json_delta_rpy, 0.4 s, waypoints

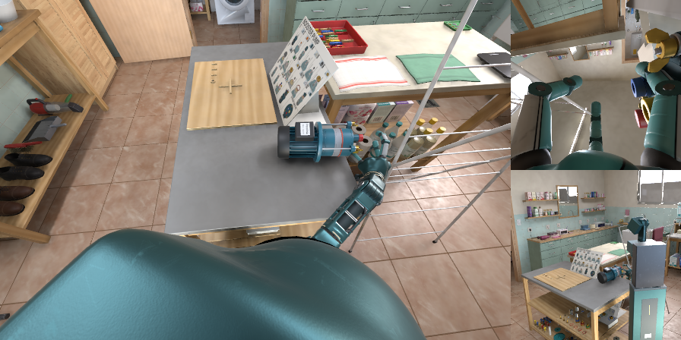R 731 -43 80, 90 42 15, -41 63 66, 77, tips 0 -33 153, 64 37 153, -29 17 153. Base. Head 34 57. Camera 93 39 627, 44 31 -84, 56 -83 0

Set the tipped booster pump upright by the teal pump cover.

{"arm": {"position": {"x": -4.5, "y": 7.2, "z": 34.1}, "rotation": {"roll": -3.0, "pitch": -0.4, "yaw": -0.4}, "grip": 0.55, "thumb": {"thumb_x": 0.0, "thumb_y": -0.7, "thumb_z": 0.7}, "index": {"index_x": 4.9, "index_y": 2.9, "index_z": -1.3}, "middle": {"middle_x": 0.1, "middle_y": 0.1, "middle_z": -0.1}}, "base": {"forward": 0.1, "left": 0.0, "turn_left": 0.0}, "head": {"pan": -0.2, "tilt": 0.0}}
